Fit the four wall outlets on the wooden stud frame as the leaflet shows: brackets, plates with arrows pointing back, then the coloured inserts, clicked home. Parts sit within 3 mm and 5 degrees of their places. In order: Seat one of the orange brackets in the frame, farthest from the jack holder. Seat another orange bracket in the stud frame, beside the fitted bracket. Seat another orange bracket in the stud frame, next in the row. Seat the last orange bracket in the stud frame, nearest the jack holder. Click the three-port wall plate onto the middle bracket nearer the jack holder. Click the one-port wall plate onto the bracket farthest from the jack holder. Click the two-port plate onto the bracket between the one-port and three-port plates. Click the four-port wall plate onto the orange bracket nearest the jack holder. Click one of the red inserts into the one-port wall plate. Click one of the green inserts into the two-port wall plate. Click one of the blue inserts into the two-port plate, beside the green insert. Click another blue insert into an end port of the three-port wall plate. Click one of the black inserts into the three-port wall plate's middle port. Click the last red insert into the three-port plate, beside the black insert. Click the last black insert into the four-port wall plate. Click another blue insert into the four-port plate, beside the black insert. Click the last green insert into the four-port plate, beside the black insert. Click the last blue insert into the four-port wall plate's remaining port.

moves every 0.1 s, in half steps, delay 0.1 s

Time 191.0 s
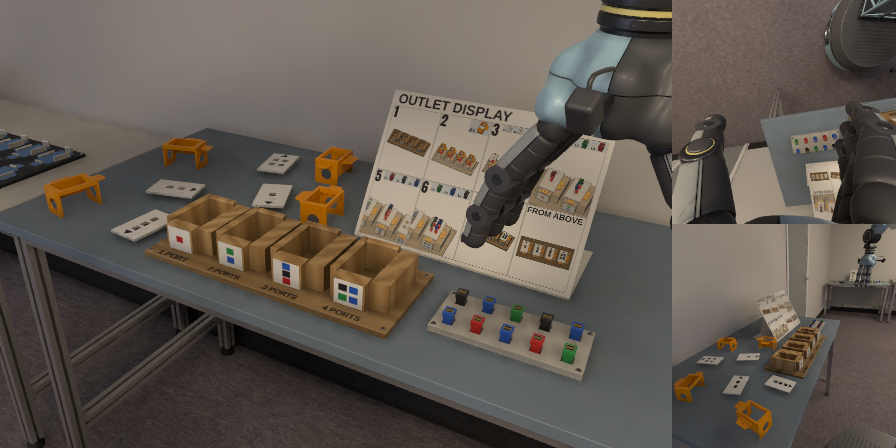C527 R561561361500600500427500568152t500408676i530590678m500590678r470590678e481410343

hold
R500504500
R500518500e500518500
R500536500e500536500
R499548502e502546501
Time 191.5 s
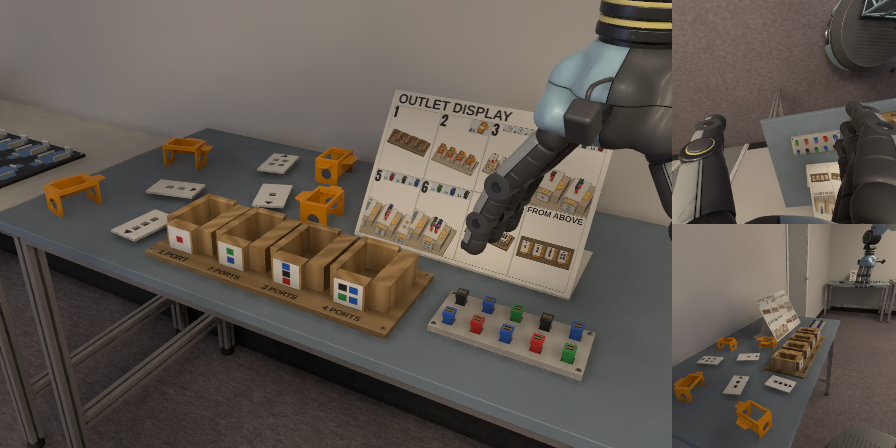C527 R561564361500600500427500568152t500408676i530590678m500590678r470590678e481411343

R500548500e502546501
R500548500e502546501
R497542501e500542500
R499526502e496532500
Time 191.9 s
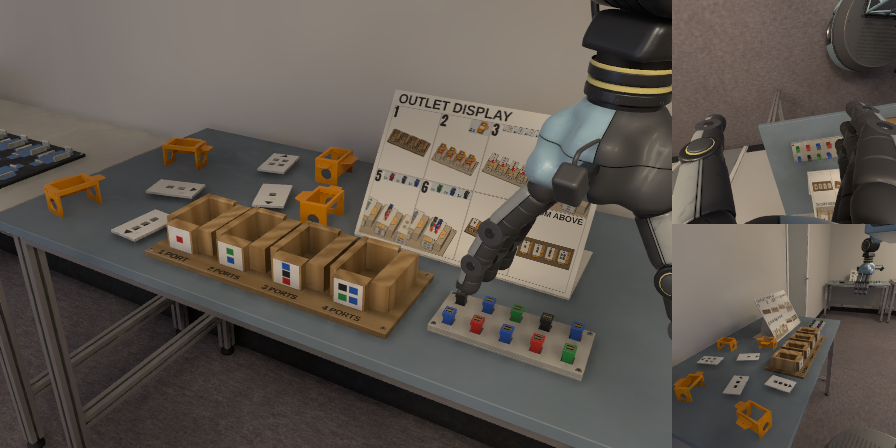C527 R561575361500600500427500568152t500408676i530590678m500590678r470590678e482422343

R500510500
hold
hold
hold
